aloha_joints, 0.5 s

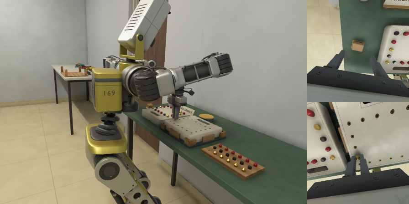R joints 106 5 -108 110 -79 69 -90, 307 41 67, 0 0 -100, 19 -98 0, 13. L joints 78 99 -75 119 93 -92 21, 303 436 109, 0 0 -100, 0 -100 0, 76. Torso joints 351. Base. Camera -187 -879 429, 35 90 -27, 93 -35 5
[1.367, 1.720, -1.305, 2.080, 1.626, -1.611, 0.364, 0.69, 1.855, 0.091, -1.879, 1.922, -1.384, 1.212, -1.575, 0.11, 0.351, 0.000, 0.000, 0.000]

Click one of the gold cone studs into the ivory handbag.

[1.367, 1.720, -1.305, 2.080, 1.626, -1.611, 0.364, 0.69, 1.848, 0.089, -1.886, 1.921, -1.393, 1.206, -1.573, 0.00, 0.351, 0.000, 0.000, 0.000]
